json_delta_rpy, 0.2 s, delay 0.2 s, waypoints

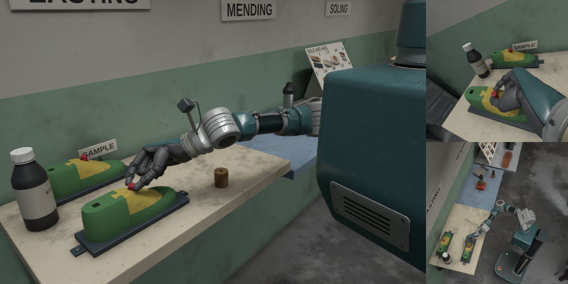R 444 283 91, -21 79 -58, 97 26 0, 6, tips 17 32 124, 17 62 125, 6 45 63, -10 43 56, -22 42 51. Base. Camera -136 427 413, 80 -47 -38, -53 -85 -4

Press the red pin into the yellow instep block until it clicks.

{"arm": {"position": {"x": 0.6, "y": -0.4, "z": 7.1}, "rotation": {"roll": -0.1, "pitch": 0.1, "yaw": -0.5}, "grip": 0.31, "thumb": {"thumb_x": -0.9, "thumb_y": -16.7, "thumb_z": 0.1}, "index": {"index_x": -1.9, "index_y": 16.9, "index_z": 0.3}, "middle": {"middle_x": 0.0, "middle_y": -1.7, "middle_z": 8.2}, "ring": {"ring_x": 0.1, "ring_y": -0.9, "ring_z": 5.1}, "little": {"little_x": 0.5, "little_y": -2.2, "little_z": 4.6}}, "base": {"forward": -0.3, "left": -0.7, "turn_left": 0.0}}
